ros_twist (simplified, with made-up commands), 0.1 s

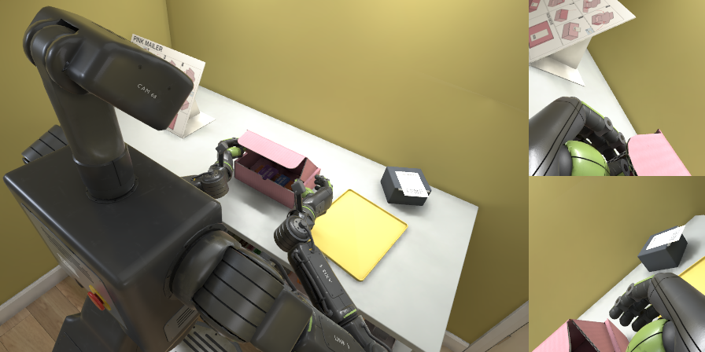R 487 -97 979, 64 72 -25, 75 -66 3, 41, tips 15 19 124, 21 75 125, 4 75 126, -12 76 122, -28 78 109. L 538 166 947, 97 -20 -14, -20 -98 0, 0, tips 18 -42 123, 22 -56 126, 4 -55 125, -13 -59 121, -27 -52 109. Base. Camera -123 -347 1565, 62 41 -67, 59 -80 7

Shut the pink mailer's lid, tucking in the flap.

right_twist: {linear: {x: 0.009, y: 0.027, z: 0.052}, angular: {x: -0.48, y: 0.27, z: 0.40}}
right_gripper: {position: 0.046}
right_thumb: {thumb_x: -0.001, thumb_y: -0.017, thumb_z: 0.000}
right_index: {index_x: 0.000, index_y: 0.014, index_z: 0.000}
right_middle: {middle_x: 0.000, middle_y: 0.014, middle_z: 0.000}
right_ring: {ring_x: 0.000, ring_y: 0.014, ring_z: 0.000}
right_little: {little_x: -0.008, little_y: 0.014, little_z: 0.000}
left_twist: {linear: {x: 0.000, y: 0.000, z: 0.000}, angular: {x: 0.00, y: 0.00, z: 0.00}}
left_gripper: {position: 0.000}
left_thumb: {thumb_x: 0.000, thumb_y: 0.000, thumb_z: 0.000}
left_index: {index_x: 0.000, index_y: 0.000, index_z: 0.000}
left_middle: {middle_x: 0.000, middle_y: 0.000, middle_z: 0.000}
left_ring: {ring_x: 0.000, ring_y: 0.000, ring_z: 0.000}
left_little: {little_x: 0.000, little_y: 0.000, little_z: 0.000}
cmd_vel: {linear: {x: 0.000, y: 0.000}, angular: {z: 0.00}}
